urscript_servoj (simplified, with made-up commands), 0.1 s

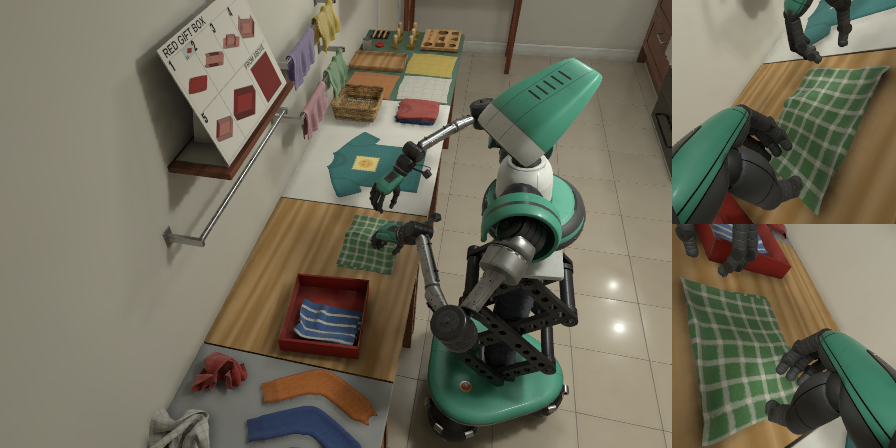R joints 57 67 -66 123 65 -44 8, 452 -136 90, 9 7 -99, 67 73 11, 32, tips 15 23 124, 21 70 125, 4 70 125, -13 70 122, -27 73 109. L joints 48 57 -64 136 32 -61 43, 404 61 93, 13 -8 -99, -81 57 -15, 31, tips 15 -24 124, 21 -70 125, 4 -70 125, -12 -70 122, -28 -73 109. Torso joints 257. Base. Camera 209 1222 1303, 22 -70 -68, -97 -26 -6
right: servoj([0.9971, 1.1765, -1.1489, 2.1438, 1.1357, -0.7689, 0.1368])
right: rq_move(170)
right: set_thumb([0.015, 0.023, 0.124])
right: set_index([0.021, 0.070, 0.125])
right: set_middle([0.004, 0.070, 0.125])
right: set_ring([-0.013, 0.070, 0.122])
right: set_little([-0.027, 0.073, 0.109])
left: servoj([0.8369, 0.9869, -1.1093, 2.3704, 0.5499, -1.0590, 0.7427])
left: rq_move(172)
left: set_thumb([0.015, -0.024, 0.124])
left: set_index([0.021, -0.070, 0.125])
left: set_middle([0.004, -0.070, 0.125])
left: set_ring([-0.012, -0.070, 0.122])
left: set_little([-0.028, -0.073, 0.109])
set_torso([0.257])
set_base([0.000, 0.000, 0.0000])

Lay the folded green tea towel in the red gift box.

right: servoj([1.0077, 1.1619, -1.1490, 2.1231, 1.1643, -0.7773, 0.0999])
right: rq_move(169)
right: set_ring([-0.013, 0.070, 0.121])
left: servoj([0.8479, 0.9839, -1.1109, 2.3616, 0.5760, -1.0499, 0.7161])
left: set_little([-0.028, -0.072, 0.109])
set_base([0.000, 0.000, 0.0001])
